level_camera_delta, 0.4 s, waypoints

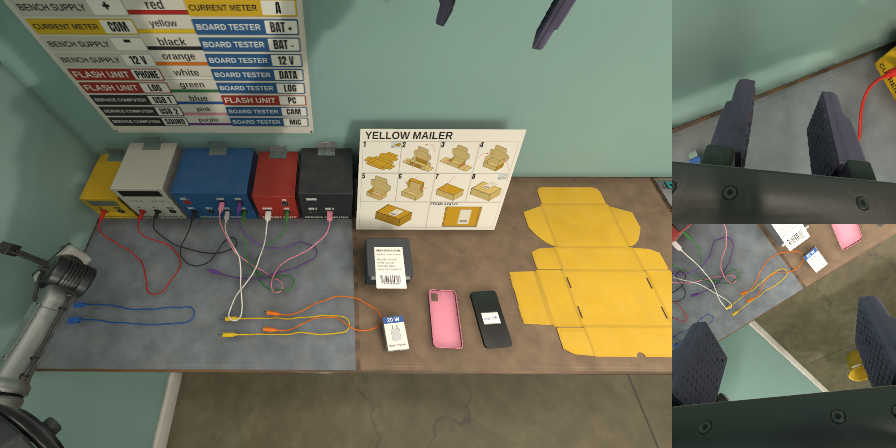R 172 181 355, 0 100 0, 90 0 -43, 94. L -686 704 285, -72 53 44, 52 0 85, 40. Base. Camera 823, 0 88 48, 100 0 0

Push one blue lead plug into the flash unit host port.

R500500500 L505535437500448501500 B500500500
